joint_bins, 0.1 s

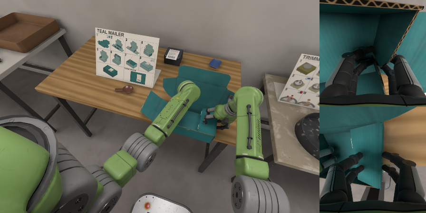R joints -5 -15 90 27 49 -112 135, 550 -106 859, 15 23 -96, -2 -97 -23, 44, tips 18 -30 147, 18 30 146, -18 31 147, -18 -31 147. L joints -19 6 49 45 29 -126 -32, 558 105 796, 8 26 -96, 2 97 26, 0, tips 18 9 147, 18 -4 144, -18 -4 144, -18 10 147. Torso joints 662. Base. Camera 100 22 1500, 57 19 -80, 31 -95 0

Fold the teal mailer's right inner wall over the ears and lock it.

125 130 127 127 122 127 131 86 128 128 128 128 127 128 128 128 128 128 128 128 128 128 128 128 128 128 128 0 128 128 128 128 128 128 128 128 128 128 128 128 128 128 128 128
